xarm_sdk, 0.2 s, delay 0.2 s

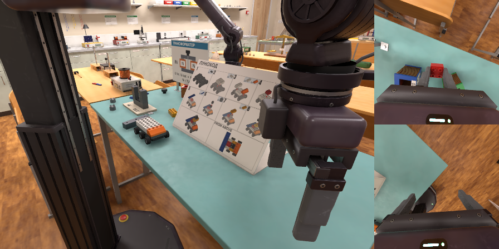R 458 -303 211, 0 0 -100, 0 -100 0, 110. L 439 478 66, 1 0 -100, 86 -50 0, 31. Base. Camera 359 -520 402, -12 89 -44, 99 12 -2
right.set_servo_cartesian([457.5, -302.6, 210.8, -180.0, 0.2, 0.0])
right.set_gripper_position(850)
left.set_servo_cartesian([438.9, 477.6, 66.0, 179.7, -0.1, 59.7])
left.set_gripper_position(236)
base.move(0.0, 0.0, 0.0)

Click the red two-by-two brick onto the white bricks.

right.set_servo_cartesian([457.3, -303.0, 210.7, -179.9, 0.1, 0.0])
left.set_servo_cartesian([439.1, 417.8, 161.0, 180.0, 0.1, 52.2])
left.set_gripper_position(3)
base.move(-0.2, 0.0, 0.0)
